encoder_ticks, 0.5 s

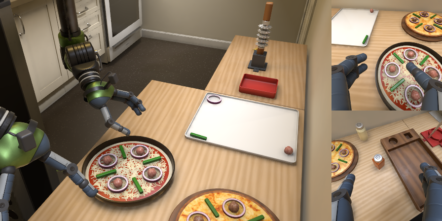R joints 43 9 137 50 -110 87, 472 -453 1027, 58 -35 -74, -42 -90 10, 126, tips 0 -75 146, 12 74 147, -12 74 147. L joints -51 -12 131 -6 -61 119, 430 -51 918, 78 6 -62, 1 -100 -8, 79, tips 0 49 145, 12 -47 146, -12 -47 147. Torso joints 561. Base. Camera 741 -688 1439, -26 78 -57, 95 32 0
2540,2147,3607,2615,792,3040,126,0,-75,146,12,74,147,-12,74,147,1470,1908,3542,1980,1354,3404,79,0,49,145,12,-47,146,-12,-47,147,561,0,0,2048

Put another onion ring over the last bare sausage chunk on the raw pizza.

2539,2147,3606,2615,792,3040,126,0,-75,146,12,74,147,-12,74,147,1454,1875,3593,1954,1355,3422,79,0,49,145,12,-47,147,-12,-48,147,561,0,0,2048
